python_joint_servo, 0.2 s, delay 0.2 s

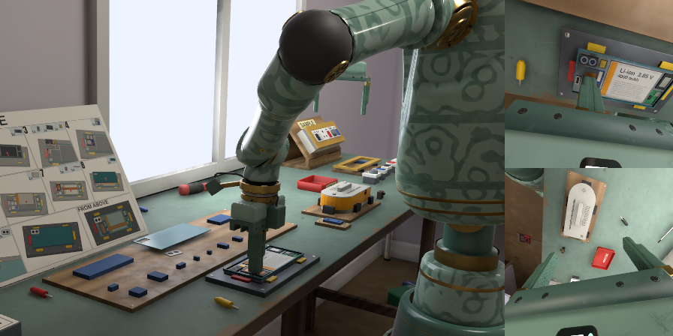R joints 118 48 -118 126 -110 86 -70, 383 -199 256, 0 1 -100, 88 48 1, 110. L joints 48 79 -88 120 -144 66 33, 282 376 31, 0 0 -100, 0 -100 0, 0. Torso joints 347. Camera -214 1259 415, 49 -85 -20, -86 -51 5
right.servo_j([2.060, 0.836, -2.055, 2.196, -1.915, 1.497, -1.222])
right.gripper.move(0.110)
left.servo_j([0.837, 1.378, -1.544, 2.089, -2.505, 1.159, 0.583])
left.gripper.move(0.000)
torso.move(0.347)

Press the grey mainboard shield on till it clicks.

right.servo_j([2.060, 0.834, -2.055, 2.193, -1.913, 1.498, -1.224])
left.servo_j([0.883, 1.376, -1.523, 2.127, -2.474, 1.250, 0.478])
left.gripper.move(0.015)
